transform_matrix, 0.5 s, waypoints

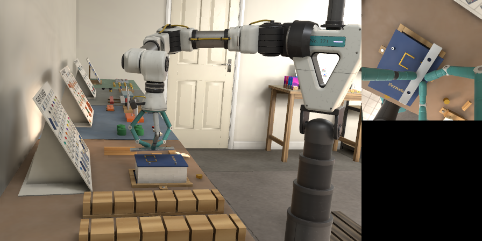R 456 -403 869, -1 0 -100, -68 -73 0, 14, tips 0 -17 167, 11 7 166, -7 7 167. Base. Camera 1400 330 1222, -82 -54 -19, -56 82 6
matrix: 0.733 -0.680 -0.006 0.456 -0.680 -0.733 0.000 -0.403 -0.004 0.004 -1.000 0.869; gripper: 0.014; thumb: 0.000 -0.017 0.167; index: 0.011 0.007 0.166; middle: -0.007 0.007 0.167
base: 0.000 0.000 0.000

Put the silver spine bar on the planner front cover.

matrix: 0.713 -0.701 0.001 0.493 -0.701 -0.713 0.003 -0.335 -0.001 -0.003 -1.000 0.864; gripper: 0.000; thumb: 0.000 -0.013 0.164; index: 0.011 0.005 0.165; middle: -0.007 0.002 0.166
